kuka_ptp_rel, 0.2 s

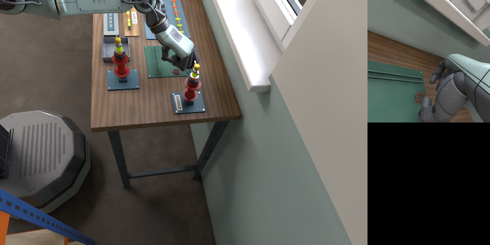R joints 0 25 65 -24 -59 40, 746 -57 824, 2 -1 -100, 83 -56 2, 22, tips 22 27 129, 23 85 131, 8 52 90, -13 49 80. Torso joints 724. Base. Camera 529 -667 1467, 23 48 -85, 96 -24 13

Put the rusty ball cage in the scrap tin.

PTP_REL {A1 0.01, A2 0.11, A3 -1.32, A4 -0.27, A5 1.10, A6 0.55}
GRIP(22.5)
